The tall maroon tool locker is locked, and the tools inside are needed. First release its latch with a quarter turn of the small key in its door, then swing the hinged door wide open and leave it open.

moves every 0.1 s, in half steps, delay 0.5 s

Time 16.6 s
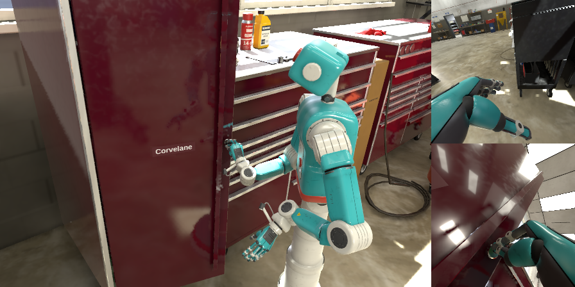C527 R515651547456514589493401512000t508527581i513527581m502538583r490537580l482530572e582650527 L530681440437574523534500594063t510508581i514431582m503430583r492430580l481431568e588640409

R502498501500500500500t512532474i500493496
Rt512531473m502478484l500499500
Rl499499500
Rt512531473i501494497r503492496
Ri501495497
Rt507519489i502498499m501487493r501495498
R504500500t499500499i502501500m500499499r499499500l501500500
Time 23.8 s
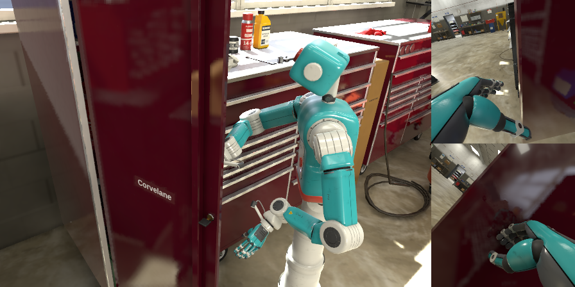C527 R493635450472575440440437450018t509517582i514545582m502545582r492546580l482547572e536617526 L520681444437574523534500594063t510508581i514431582m503430583r492430580l481431568e580645416

R563498550e521512562 L453498462500492500500
R569500556 L456496460500486500500
R573500558 L456496460500480500500
R571500557 L459498464499480502500
R568500555 L463500468499482502500i501496499
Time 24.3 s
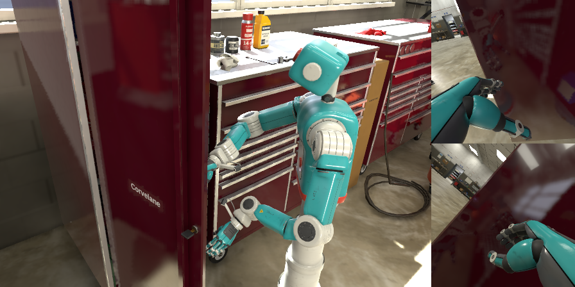C527 R494634448471574439440437451018t509517582i514545582m502545582r492546580l482547572e538619528 L498681442437574523534500594063t510508581i514431582m503430583r492430580l481431568e567645420

R558500544 L470498475500486500500
R545500534 L476496481500488500500
R526500518 L483498485500490500500
L488498488500494500500i500501500
L494498494
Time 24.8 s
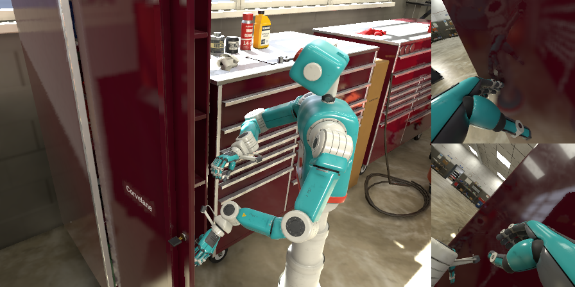C527 R512633462471574439440436452018t509517582i514545582m502545582r492546580l482547572e547623546 L485681431434574513520500598063t510508581i514431582m503430583r492430580l481431568e558644423

R503500499
hold
hold
hold
hold
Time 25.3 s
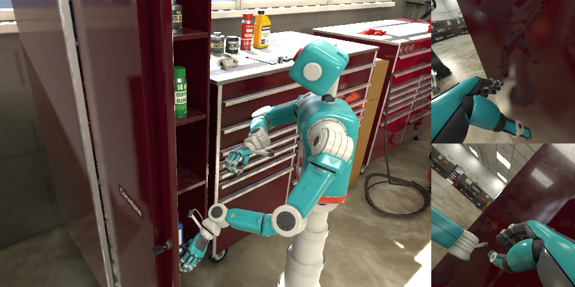C527 R519633468471574439440436451018t509517582i514545582m502545582r492546580l482547572e552623551 L480681427434574507511500599063t510508581i514431582m503430583r492430580l481431568e554643426

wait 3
Rt500487500i500513500m500513500r500511500l500511500 L525498508
Rt501476499i500523500m500521501r500523501l500519498 L547498519e529510487
Rt501478499m500520501r500518501l500517497 L563498524e537510485
Rm500513500r500511499 L571498526e542512488
Ri500505499m500506499r500505499l500505497 L570498528e544512493
Rr500504499 L565500527e539510498
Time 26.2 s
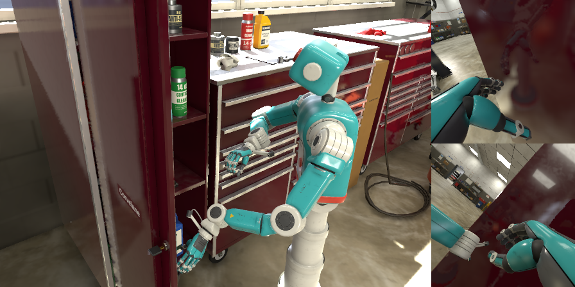C527 R519634468471574439440437451019t509517582i514545582m502545582r492546580l482547572e552623551 L480681427434574508511500599063t510508581i514431582m503430583r492430580l481431568e555643425

R502498501i500501500 L555500521e532508498
L542500516e522504499
L523500509
L508498502
hold
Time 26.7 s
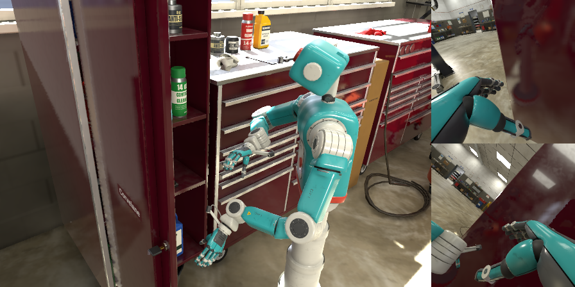C527 R520633468471574439440436451063t510493581i514569582m502569583r492569580l482567569e552623551 L497681434434574507511500599063t510508581i514431582m503430583r492430580l481431568e567646422

hold
hold
hold
hold
hold
